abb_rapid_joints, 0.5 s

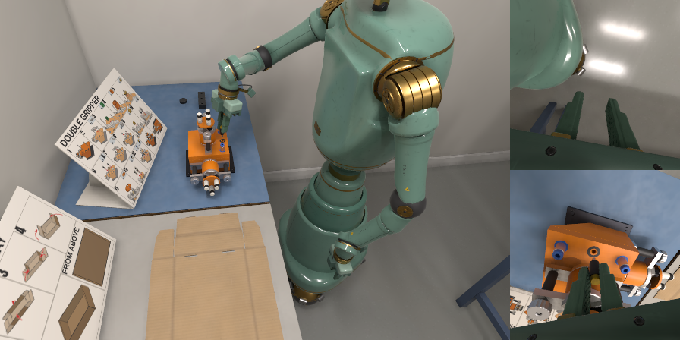R joints 53 22 -56 105 91 -125 77, 464 -78 949, 18 10 -98, -49 87 0, 13. L joints -12 19 -35 51 18 -30 36, 74 282 483, 0 0 -100, 2 100 0, 30. Torso joints 377. Base. Camera 512 805 1638, -13 -69 -71, -99 16 3
T_ROB_R: MoveAbsJ [52.8,21.9,-56.3,104.7,90.7,-125.5,76.6], vmax, fine, tool0;
T_ROB_R: g_MoveTo 12.6;
T_ROB_L: MoveAbsJ [-12.4,18.8,-34.8,50.6,18.1,-30.1,36.1], vmax, fine, tool0;
T_ROB_L: g_MoveTo 29.5;
Set_torso [376.6];
Set_base [0.0,0.0,0.0];

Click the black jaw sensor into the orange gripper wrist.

T_ROB_R: MoveAbsJ [51.5,21.8,-56.2,104.2,88.3,-123.8,74.8], vmax, fine, tool0;
T_ROB_R: g_MoveTo 0.0;
Set_base [-0.1,0.3,0.0];
